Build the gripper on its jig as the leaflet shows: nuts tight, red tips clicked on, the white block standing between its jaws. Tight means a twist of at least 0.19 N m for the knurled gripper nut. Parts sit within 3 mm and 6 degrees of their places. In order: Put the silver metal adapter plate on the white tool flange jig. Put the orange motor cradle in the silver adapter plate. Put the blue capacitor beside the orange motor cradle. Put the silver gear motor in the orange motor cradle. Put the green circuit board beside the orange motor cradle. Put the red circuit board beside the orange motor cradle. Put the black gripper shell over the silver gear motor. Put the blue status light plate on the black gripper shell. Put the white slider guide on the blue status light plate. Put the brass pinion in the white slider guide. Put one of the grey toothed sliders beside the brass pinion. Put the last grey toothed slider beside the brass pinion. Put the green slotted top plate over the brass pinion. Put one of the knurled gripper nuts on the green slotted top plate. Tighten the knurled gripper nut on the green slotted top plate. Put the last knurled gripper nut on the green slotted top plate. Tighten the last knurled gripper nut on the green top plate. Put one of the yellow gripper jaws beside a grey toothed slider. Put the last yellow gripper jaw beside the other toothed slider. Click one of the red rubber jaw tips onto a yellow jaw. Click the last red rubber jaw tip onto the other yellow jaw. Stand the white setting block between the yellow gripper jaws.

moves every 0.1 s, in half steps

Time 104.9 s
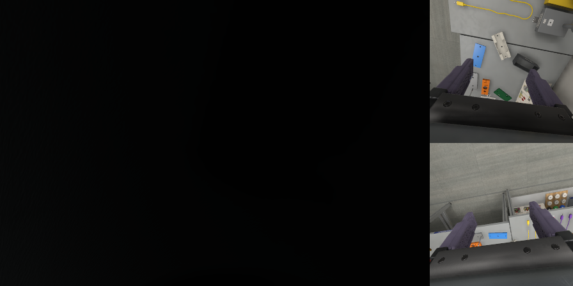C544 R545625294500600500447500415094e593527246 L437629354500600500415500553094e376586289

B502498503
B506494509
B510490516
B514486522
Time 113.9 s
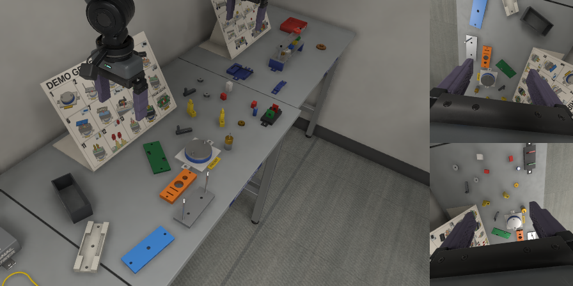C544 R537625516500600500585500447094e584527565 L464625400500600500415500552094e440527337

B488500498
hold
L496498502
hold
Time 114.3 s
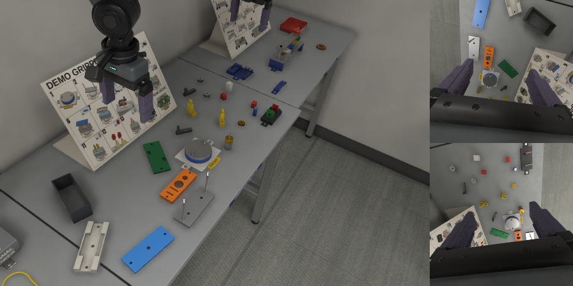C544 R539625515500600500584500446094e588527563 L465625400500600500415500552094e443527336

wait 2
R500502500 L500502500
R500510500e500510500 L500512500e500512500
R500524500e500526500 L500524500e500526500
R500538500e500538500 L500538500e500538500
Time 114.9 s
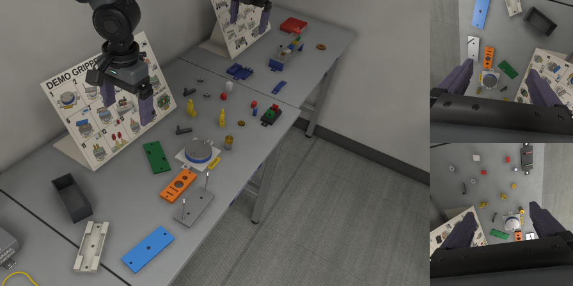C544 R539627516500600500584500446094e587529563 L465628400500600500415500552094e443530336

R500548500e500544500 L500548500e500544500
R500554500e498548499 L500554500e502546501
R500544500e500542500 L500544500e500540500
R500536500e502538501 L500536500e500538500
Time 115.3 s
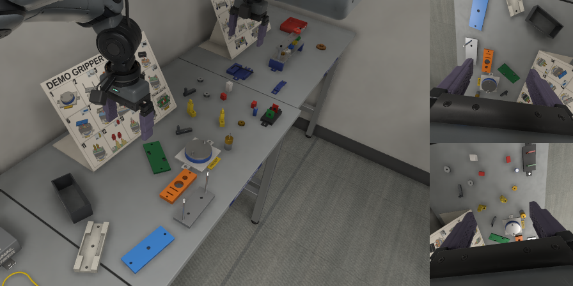C544 R539638515500600500584500446094e587539563 L465638400500600500415500552094e443539336

R500540500e502540501 L500538500e500542500
R500544500e500542500 L500542500e500544500
R500542500e500542500 L500542500e500542500
R500540500e500542500 L500542500e500542500
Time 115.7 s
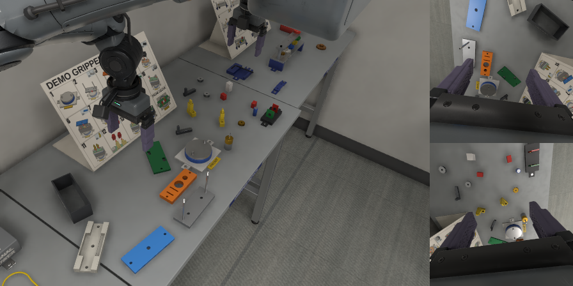C544 R539647515500600500584500446094e587548563 L465647400500600500415500552094e443549336

R500542500e500542500 L500542500e500542500
R500538500e502540501 L500538500e500540500
R500526500e502534501 L500526500e499532497
hold
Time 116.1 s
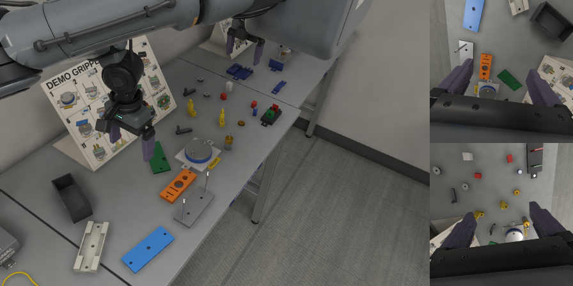C544 R539655515500600500584500446094e587557563 L465655400500600500415500552094e443557336

R500502500 L500502500
hold
hold
hold
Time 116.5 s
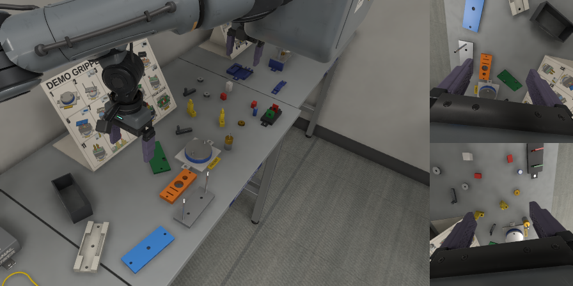C544 R539655515500600500584500446094e587557563 L465655400500600500415500552094e443557336

R504496500500500500460 L507492500500500500476
R513498498500500500460 L519486500
R524520499500498500460 L543502503
R535550496 L563524504
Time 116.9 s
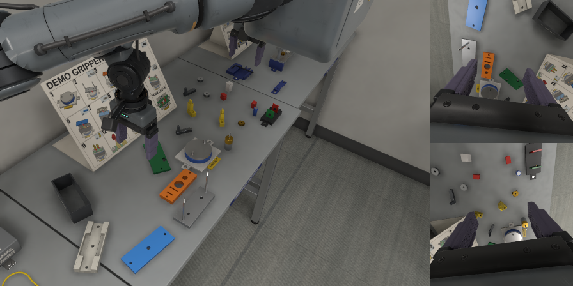C544 R542657515500600500585500447081e590558563 L470654400500600500415500552074e442558337

R545574495500496500460 L584540505
R553590495500492500463 L594548504
R554598496500492500500 L601552504
R550600496500494500500e514532490 L598552504
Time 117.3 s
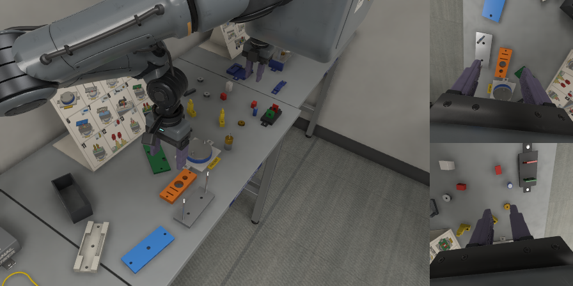C544 R553676514501600500587500451030e596565560 L490664401500600500415500552070e441572349

R540598496500494500500e499534490 L587556504
R524592499499494502500e490538489 L569560503
R514572497 L542554500
R506548499 L519542500
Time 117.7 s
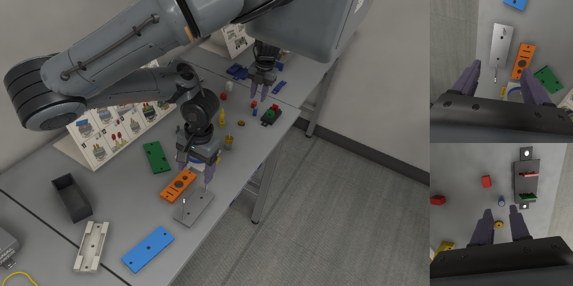C544 R559695513501600500589499454030e594573558 L505677401500600500415500552070e446586358

R500524500 L503522502
L500508500
hold
hold
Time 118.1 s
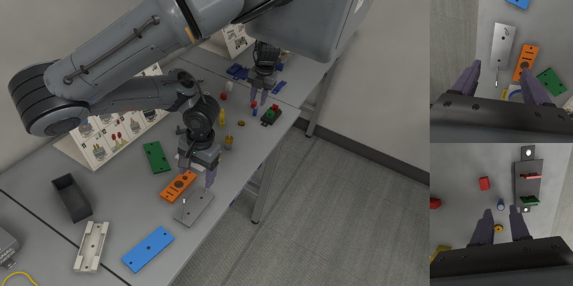C544 R559698513500600500589500454030e593574557 L506680401500600500415500552070e447587357

L501520503e501502498
L501544503e505506496
L502562501501500498500e509512496
L500570500e512518500
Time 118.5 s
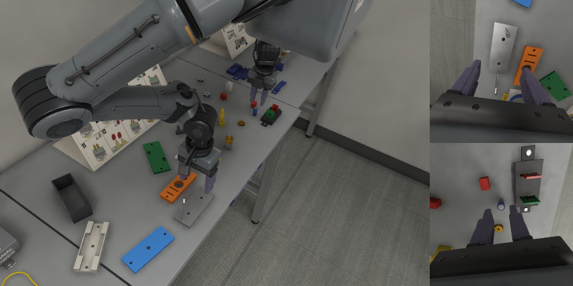C544 R559698513500600500589500454030e593574557 L506689401500600500415500552070e448589357

L500574500e512522507
L500574500e515522514
L500572500e516524517
L500568500e516526519
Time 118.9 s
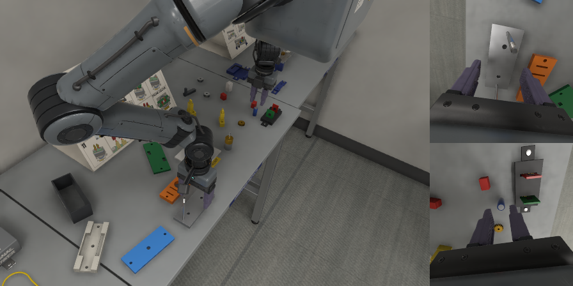C544 R559698513500600500589500454030e593574557 L506705401500600500415500552070e451594360

L500554500
L500534500
L498516499
hold
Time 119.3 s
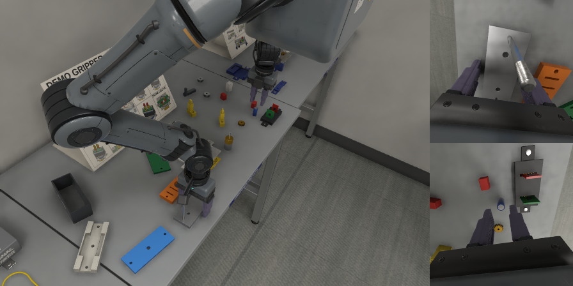C544 R559698513500600500589500454030e593574557 L506714401500600500415500552070e453598362

hold
hold
L500500500500500500476
hold
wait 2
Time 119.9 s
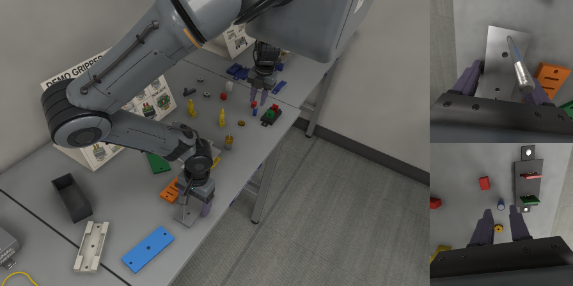C544 R559698513500600500589500454030e593574557 L506714401500600500415500552062e453598362

hold
hold
L500498500
L502486501
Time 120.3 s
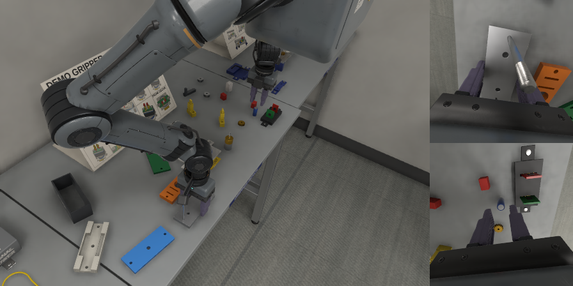C544 R559698513500600500589500454030e593574557 L506713401500600500415500552056e453598362

L501470506
L498454522
L499444544
L500454573e498506548
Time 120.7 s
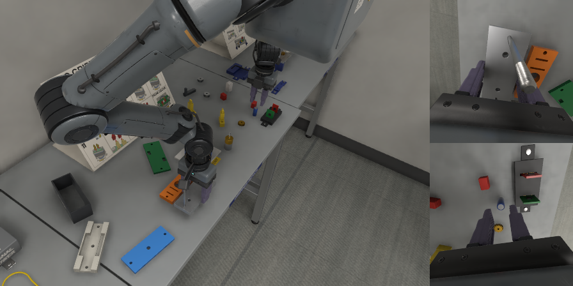C544 R559698513500600500589500454030e593574557 L506703408501600500415500552056e452596362

L501472597e507518577
L500482610499502502500e514524588
R500500500 L500486610e519522591
L500488610500502500500e521514591
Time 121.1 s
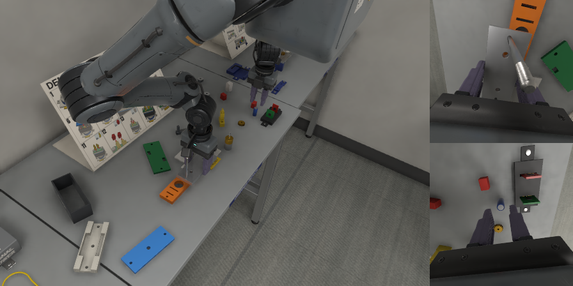C544 R559698513500600500589500454030e593574557 L506700432500600500415500553056e454600380

L500488610e524508587
L501490602e525504581
L500496587e523502569
L499508558e520502548
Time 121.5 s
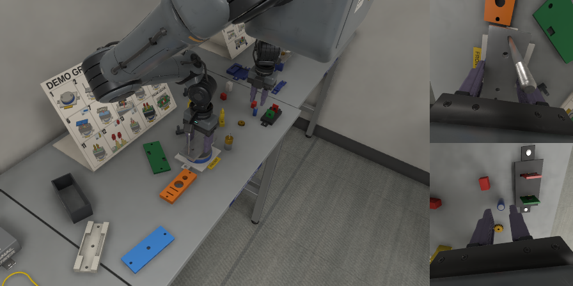C544 R559698513500600500589500454030e593574557 L506699452500600500416500554056e460601398

L499516532
L500512512
L501504503
hold
hold
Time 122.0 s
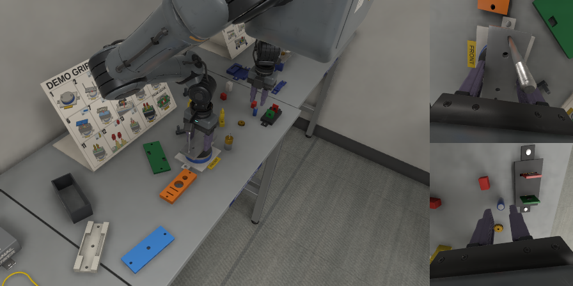C544 R559698513500600500589500454030e593574557 L506701455500600500416500554056e462602402

hold
L500500500
L502502501
L502504501
L500506500
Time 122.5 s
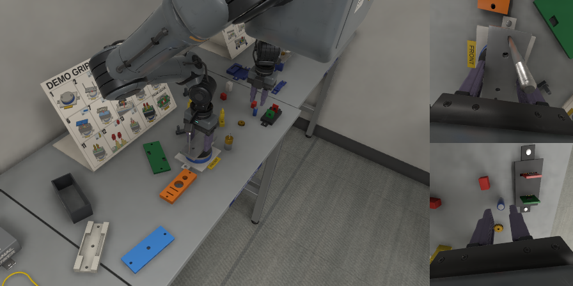C544 R559698513500600500589500454030e593574557 L507702455500600500416500554056e462602402

L500508500
L500508500
L500508500
L500508500
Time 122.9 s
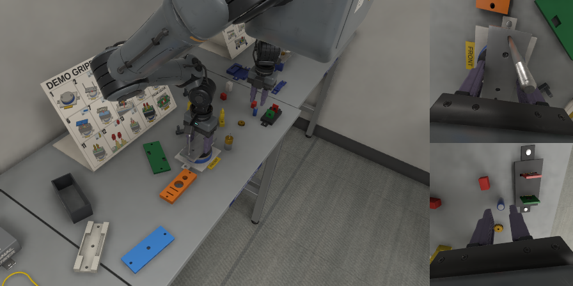C544 R559698513500600500589500454030e593574557 L506704455500600500416500554056e463603402

L500508500
L500506500
hold
hold
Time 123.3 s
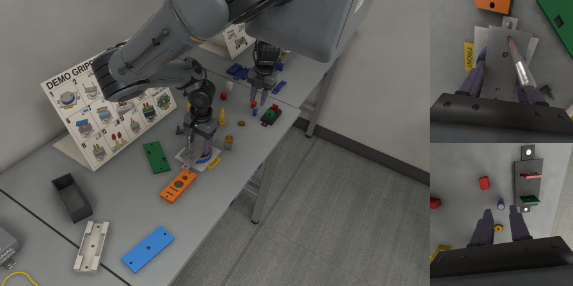C544 R559698513500600500589500454030e593574557 L506706455500600500416500554056e464603402

L500502500499502502510
hold
L500502500500500500500
hold
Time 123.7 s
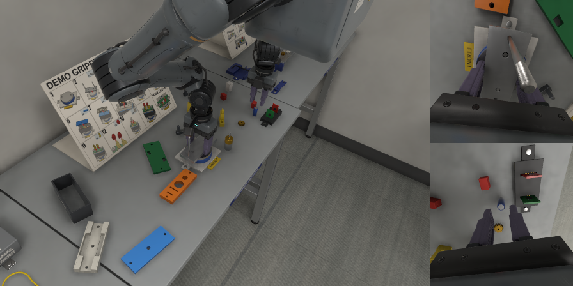C544 R559698513500600500589500454030e593574557 L506706455500600500416500554060e464603402

hold
hold
L500496500
L499480497
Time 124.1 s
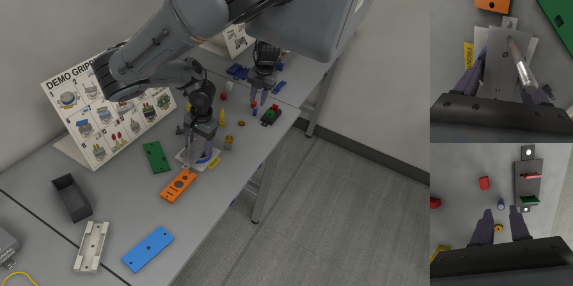C544 R559698513500600500589500454030e593574557 L507706455500600500416500554066e464603402

L495462492
L487454471
L479456447
L468472422
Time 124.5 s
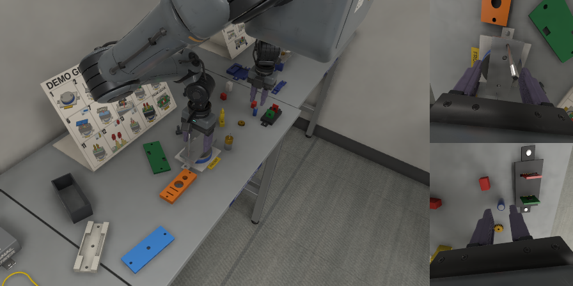C544 R559698513500600500589500454030e593574557 L504696449500600500416500554066e458600395

L464490407e458476415
L462504399e462474409
L464514402e472476408
L471532421e486484423
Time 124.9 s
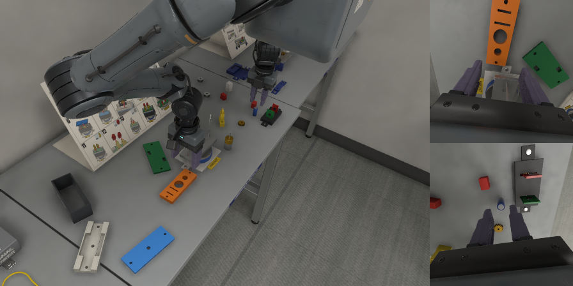C544 R559698513500600500589500454030e593574557 L496696428500600500416500554066e450595376

L479548442e499494448
L488550469e506504475
L496540488
L499522497
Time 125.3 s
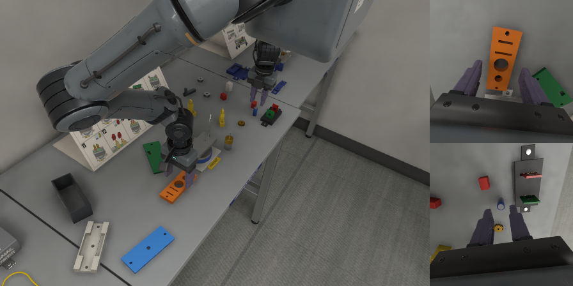C544 R559698513500600500589500454030e593574557 L493706420500600500416500554066e451596369

hold
hold
hold
L500514500500498500495
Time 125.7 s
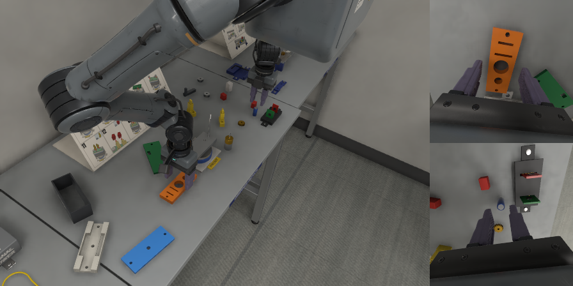C544 R559698513500600500589500454030e593574557 L493707420500600500416500554066e451596369

L500528500
L503528499
L502520501
L500510500
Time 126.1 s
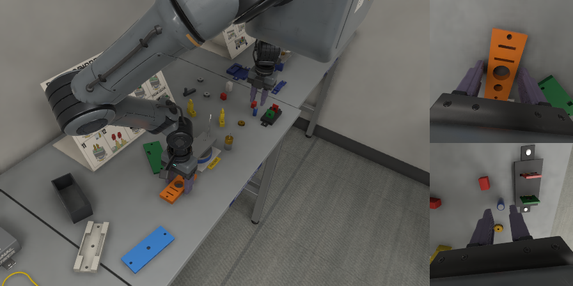C544 R559698513500600500589500454030e593574557 L493713420500600500415500553061e453598370

L498504499
hold
hold
L500500500500500500477
hold
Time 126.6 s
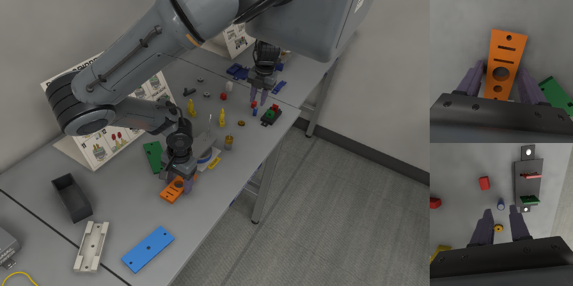C544 R559698513500600500589500454030e593574557 L493713420500600500415500553060e453598370

hold
hold
hold
hold
R500502500 L500496500
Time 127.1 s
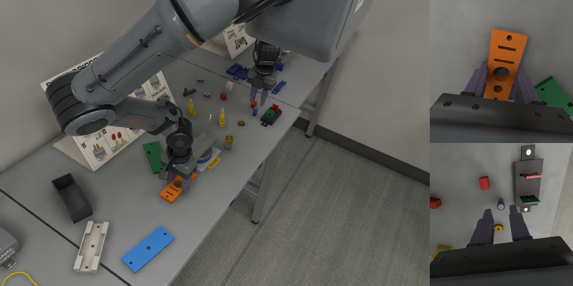C544 R559698513500600500589500454030e593574557 L493713420500600500415500553046e453598370

R500516500 L500484500
R498530499 L500466500
R497540498 L499438502
R498544499 L501414506e476470492
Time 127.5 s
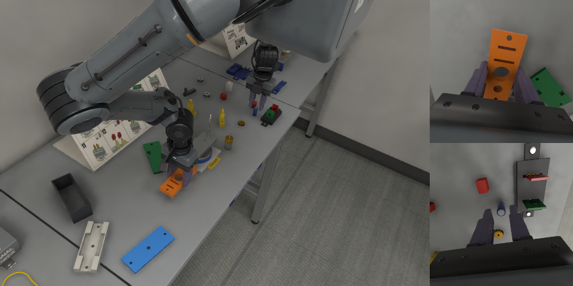C544 R559705513500600500589500454030e591578556 L493703420500600500415500553046e451596368

R498536499 L504398509e473466502
R502522501 L505388515e474468515
R500510500502500501500 L509388524e475470536
L513394536e468456579
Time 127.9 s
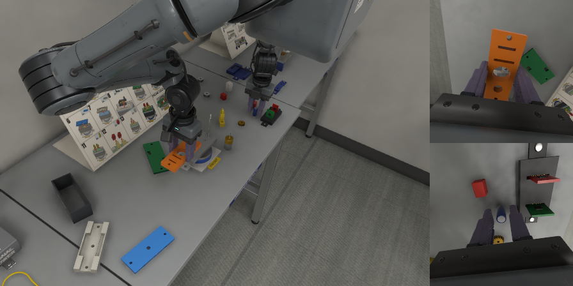C544 R559710513500600500589500454030e589581554 L495678424500600501415500553046e445588371

L518412554e469440619
R501498503 L523434569e479432640
L533466584e502438649
L538496594e524450644
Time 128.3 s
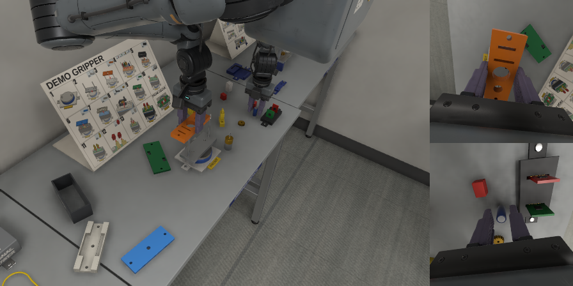C544 R559710513500600500589500454030e589582555 L501667440500600500415500553046e441575399

L536518593e538480613
L532530581
L521538550
L509538524
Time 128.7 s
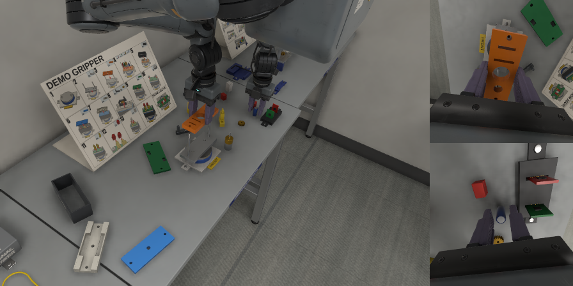C544 R559710513500600500589500454030e589582555 L507674455500600500415500553046e450575417

L500524507
hold
hold
hold
L500500500
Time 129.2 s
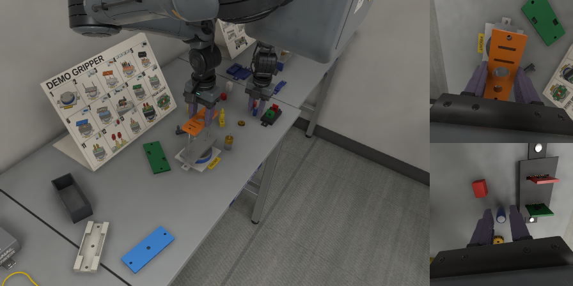C544 R559710513500600500589500454030e589582555 L506676455500600500415500553046e451577417

L500504500
L500510500
L500518500502502501500
L500532500
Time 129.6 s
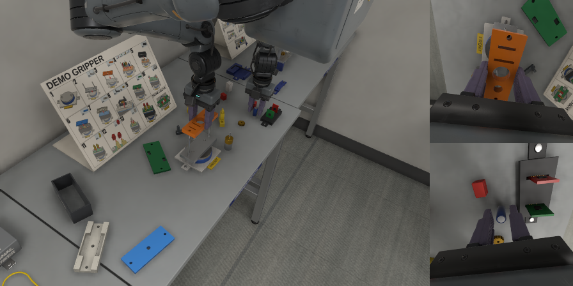C544 R559710513500600500589500454030e589582555 L506679455500600501416499554046e451578417

L500548500500500500500
L502562501e519528500
L502570501e521530501
L500568500
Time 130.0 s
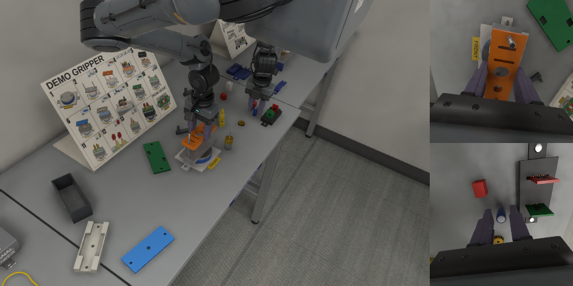C544 R559710513500600500589500454030e589581555 L507694455500600500416500554046e455584417

L501562498
L500546500
L500526500
L500510500
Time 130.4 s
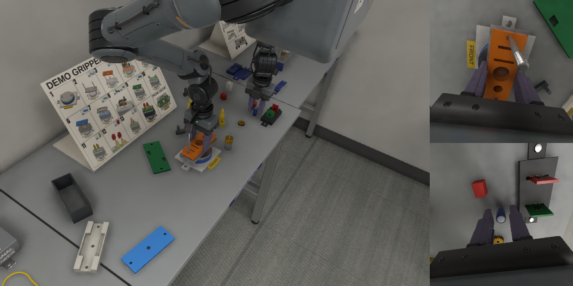C544 R559710513500600500589500454030e589581555 L507702455500600500416500554046e458590416

hold
hold
R500500500500500500478 L500502500500500500524
hold
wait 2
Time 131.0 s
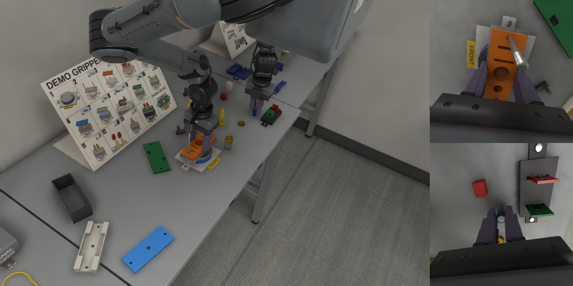C544 R559710513500600500589500454015e589582555 L507702455500600500416500554048e459590416

hold
hold
hold
hold
R500498500 L500496500
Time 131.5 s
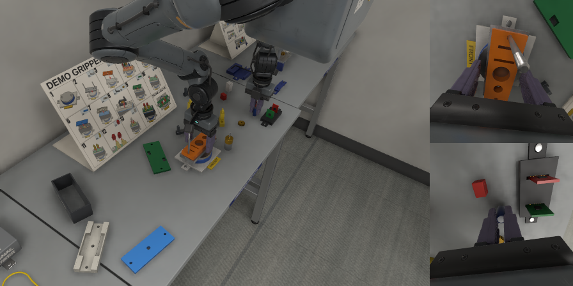C544 R559710513500600500589500454014e589582555 L507702455500600500416500554070e459590416

R500482500 L498474499
R498462499 L495450497
R487444490 L484422492500494500500e463456491
R475432473500504500500 L469404481500488500500e451442481
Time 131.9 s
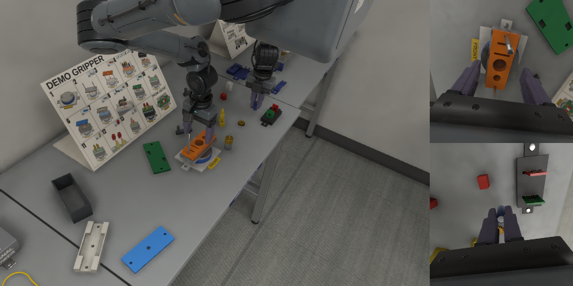C544 R558700512500600500589500454014e591577556 L504689454500600501414500551070e454585415

R450432448500510500500e465496504 L444406465499478502500
R432438427499514497500e429518496 L423424450497466501500
R421440416499518497500e408532485 L408446440498460499500
R422442414500520500500e395534475 L399468435500458500500
